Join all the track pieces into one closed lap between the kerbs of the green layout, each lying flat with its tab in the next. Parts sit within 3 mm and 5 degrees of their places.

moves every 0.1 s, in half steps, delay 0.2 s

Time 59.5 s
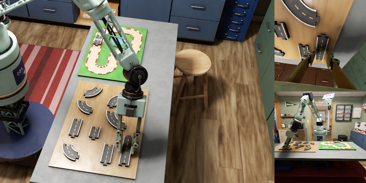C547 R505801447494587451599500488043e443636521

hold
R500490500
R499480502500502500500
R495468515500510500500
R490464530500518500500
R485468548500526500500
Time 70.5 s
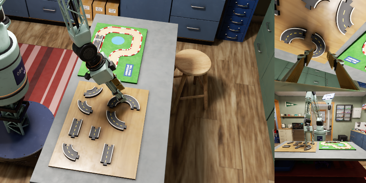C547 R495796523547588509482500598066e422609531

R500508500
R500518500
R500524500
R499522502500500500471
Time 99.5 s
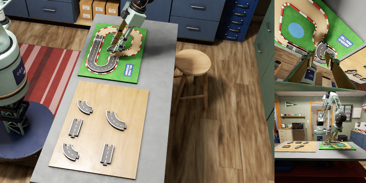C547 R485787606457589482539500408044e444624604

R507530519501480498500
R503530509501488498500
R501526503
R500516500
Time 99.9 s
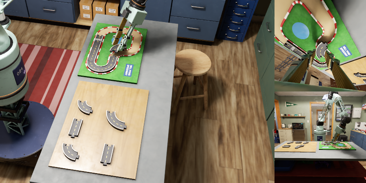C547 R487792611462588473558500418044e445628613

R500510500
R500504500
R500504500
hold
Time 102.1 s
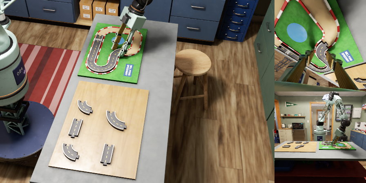C547 R487800611463589472559500420065e449632614

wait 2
R500490500
R499478497500502500500
R495464488503506497500
R490456472506510496500
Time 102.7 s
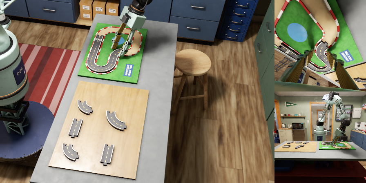C547 R487799611463589472559499419066e448632614

R481456448509520490500
R476464429513528485500
R473474420514530483500
R472478422514532481500
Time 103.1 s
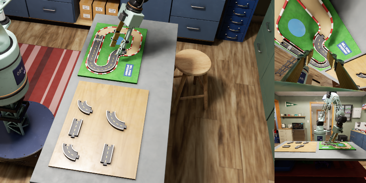C547 R484791603466592480550500414066e442622606

R472482424512532483500
R473484420510532482500
R474488423508534482500
R472490422506534481500
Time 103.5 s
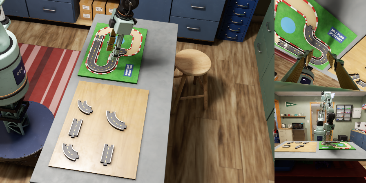C547 R478786587476597497529504405066e432609587

R472490422504532482500
R472492422500532481500
R471494419499534483500
R471494419497534482500
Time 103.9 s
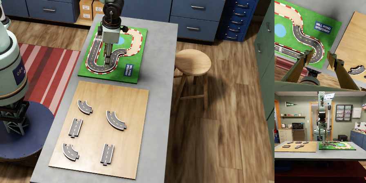C547 R473785570490599506506507400066e421600572

R474498418495534482500
R469498419493534483500
R470498417493534483500
R470500415491534482500
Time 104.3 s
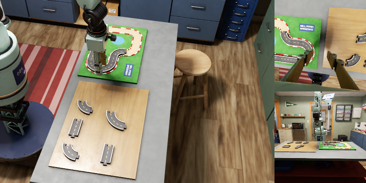C547 R467784553506600506481507402066e411595560

R469504412488534484500
R470506411486534485500
R467512407485534487500
R463520404483534486500
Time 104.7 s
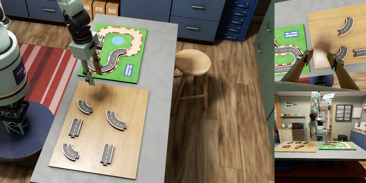C547 R461783535519598498458506410066e403591552

R460530401481532486500
R458538407481530488500
R469540427482524492500
R480546450485516495500
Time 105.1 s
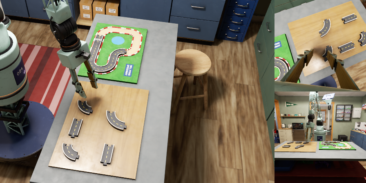C547 R454786515527595483438504422066e401592544

R491542474490508499500
R496532492
R501518503
hold
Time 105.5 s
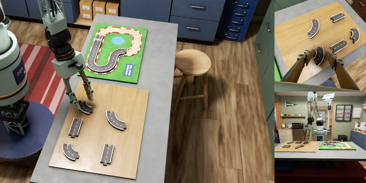C547 R450794505528592474430501428066e409599536

R502502501
hold
hold
hold
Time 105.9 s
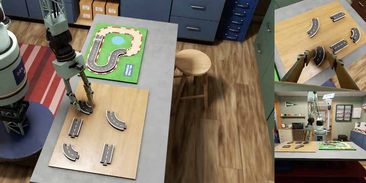C547 R450796506528592473430500428066e412601536

R500510500
R500518500500502500500
R500524500
R500524500500500500472
R500518500
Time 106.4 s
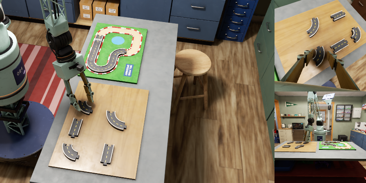C547 R450798505528592473430500429066e414602535

R500510500
hold
hold
hold
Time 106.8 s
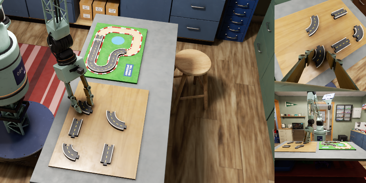C547 R450801506528592473430500429053e418606533

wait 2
R500492500500500500490
R501482503
R506468513500494500500
R514460528500488500500
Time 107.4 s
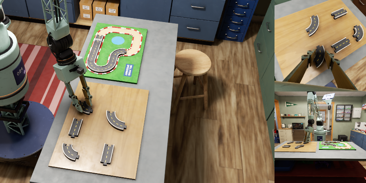C547 R450801505528592473430500429045e417605533

R527460553500480500500
R539466574500472500500
R546474586500464500500
R549476589503462499500
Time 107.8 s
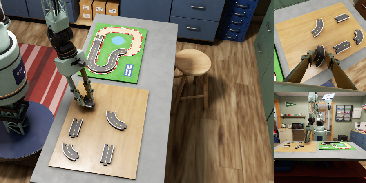C547 R453793511530592475436500423044e411599540

R550480592505462497500
R549484591504462499500
R548488593504460499500
R550488594505460497500
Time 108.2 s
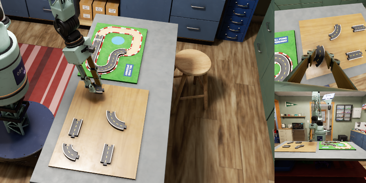C547 R463788530535592482457498410044e410595552

R550490592505460497500
R548490593505460497500
R548494593503462499500
R548496593503462499500
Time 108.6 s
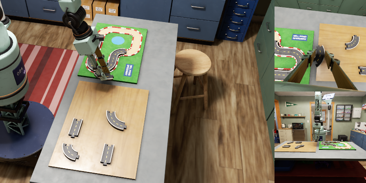C547 R473786549538592492484499401044e410594562

R547498589503462499500
R541498580505464497500
R538502577505468497500
R537504575504470499500
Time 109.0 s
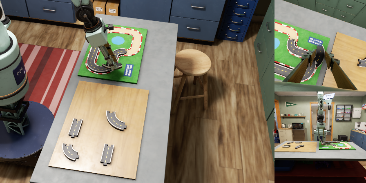C547 R483784568538593502511498401044e413595570

R538504573504470499500
R538504571503468499500
R538504573503468499500
R539504575503468499500
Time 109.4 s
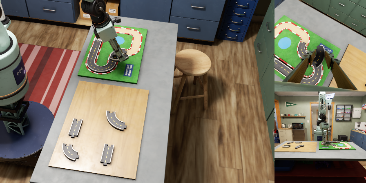C547 R491784584536592511532499405044e416597576

R541506580504468499500
R543512583504466499500
R545516584503466499500
R539522574503470499500
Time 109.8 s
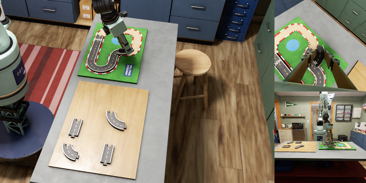C547 R499786600533592520553499415044e422601582

R531532554503478499500
R519534531504486499500
R510528514
R502520501
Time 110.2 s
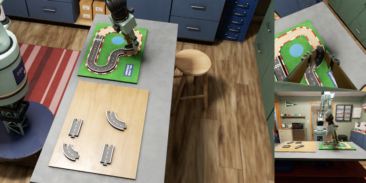C547 R507791615527593526570500429044e430608588

R499512497
hold
R500504500
R500504500
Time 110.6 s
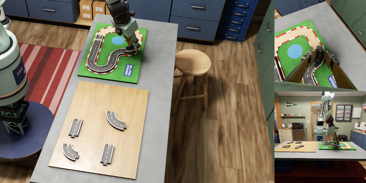C547 R508796617527592529572501430044e435612588

hold
hold
hold
R498500499
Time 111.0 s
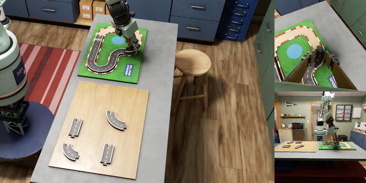C547 R508797617527592528572501430044e435612588

R496502499498502499500
R496504499498504499500
R496504499
hold
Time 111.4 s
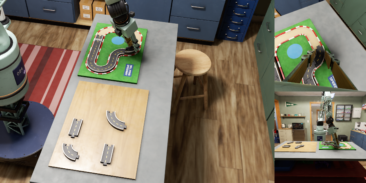C547 R508797617527592528571500430044e435612589

R497504501
R497506501
R498508499
R500508500
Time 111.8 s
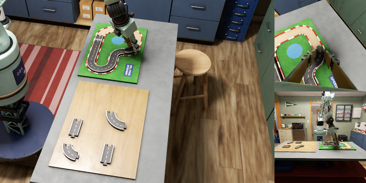C547 R507798617527592527571500429044e435612589

R500510500
R500510500
R500506500
R500504500500502500521
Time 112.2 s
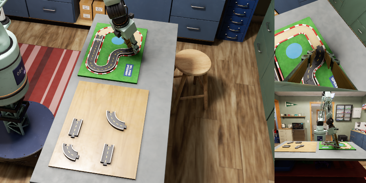C547 R507800617527592527571500429044e436613589

R500504500
R500504500500500500500
hold
hold
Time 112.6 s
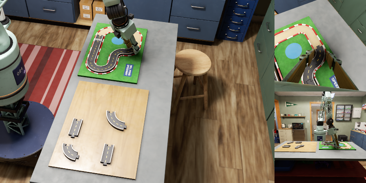C547 R507801617528592527570500429062e437614589

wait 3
R500490500
R499480497
R497466484502506501500
R496460467506514502500
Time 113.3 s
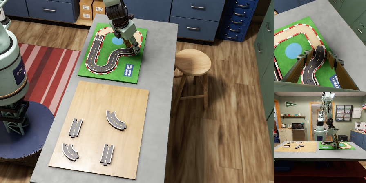C547 R507800617528592527570500429066e437614589

R494464446510524501500
R492472428512532502500
R490480419513536500500
R489482417513536500500
